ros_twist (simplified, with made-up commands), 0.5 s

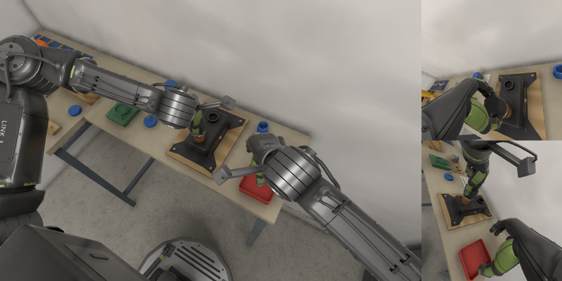R 434 -113 156, 1 0 -100, 82 57 0, 76, tips 15 1 125, 24 93 126, 6 92 125, -10 40 66, -21 39 59. L 480 95 139, 0 -1 -100, -80 -60 1, 44, tips 14 -16 124, 24 -75 125, 6 -75 125, -10 -43 56, -22 -41 51. Base. Camera 200 -170 664, 41 32 -85, 50 -86 -8

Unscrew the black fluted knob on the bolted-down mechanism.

right_twist: {linear: {x: 0.000, y: -0.002, z: 0.000}, angular: {x: 0.00, y: 0.00, z: 0.00}}
right_gripper: {position: 0.076}
right_thumb: {thumb_x: 0.000, thumb_y: 0.000, thumb_z: 0.000}
right_index: {index_x: 0.000, index_y: 0.000, index_z: 0.000}
right_middle: {middle_x: 0.000, middle_y: 0.000, middle_z: 0.000}
right_ring: {ring_x: 0.000, ring_y: 0.000, ring_z: 0.000}
right_little: {little_x: 0.000, little_y: 0.000, little_z: 0.000}
left_twist: {linear: {x: 0.002, y: -0.001, z: 0.003}, angular: {x: 0.01, y: 0.00, z: 2.12}}
left_gripper: {position: 0.029}
left_thumb: {thumb_x: 0.000, thumb_y: 0.007, thumb_z: 0.002}
left_index: {index_x: -0.002, index_y: -0.001, index_z: 0.000}
left_middle: {middle_x: 0.000, middle_y: 0.000, middle_z: 0.000}
left_ring: {ring_x: 0.000, ring_y: 0.000, ring_z: 0.000}
left_little: {little_x: 0.000, little_y: 0.000, little_z: 0.000}
cmd_vel: {linear: {x: 0.000, y: 0.000}, angular: {z: 0.000}}
